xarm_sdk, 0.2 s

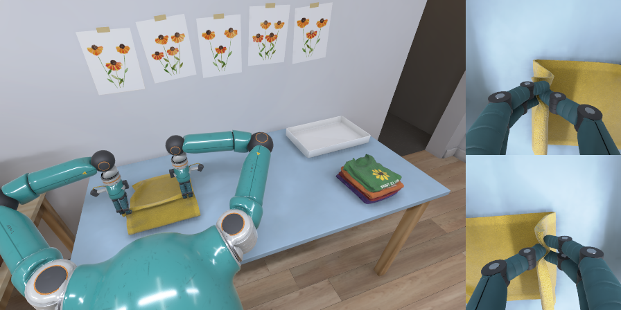R 427 -121 126, -2 1 -100, -100 1 2, 0, tips 0 -5 141, 12 8 145, -12 7 145. L 426 117 127, -3 -1 -100, 100 -1 -3, 0, tips 0 3 142, 12 0 142, -12 -11 147. Base. Camera -313 -127 843, 77 -21 -60, -30 -95 -6
right.set_servo_cartesian([426.9, -121.3, 126.2, 178.6, 0.5, -90.4])
right.set_gripper_position(0)
right.move_thumb(0.0, -5.0, 141.4)
right.move_index(11.5, 7.8, 144.9)
right.move_middle(-11.5, 7.1, 144.9)
left.set_servo_cartesian([426.3, 116.6, 127.1, -178.0, 0.4, 89.4])
left.set_gripper_position(0)
left.move_thumb(0.0, 3.2, 142.3)
left.move_index(11.5, -0.3, 142.5)
left.move_middle(-11.5, -11.0, 147.1)
base.move(0.0, 0.0, 0.0)

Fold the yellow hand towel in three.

right.set_servo_cartesian([442.7, -120.7, 112.2, 173.9, 0.4, -89.9])
right.move_thumb(0.0, 17.6, 127.2)
right.move_index(11.5, -14.0, 133.5)
right.move_middle(-11.5, -13.9, 133.7)
left.set_servo_cartesian([443.0, 116.7, 113.2, -173.3, 0.6, 89.4])
left.move_thumb(0.0, -5.0, 137.8)
left.move_index(11.5, 1.7, 141.6)
left.move_middle(-11.5, 3.1, 141.0)
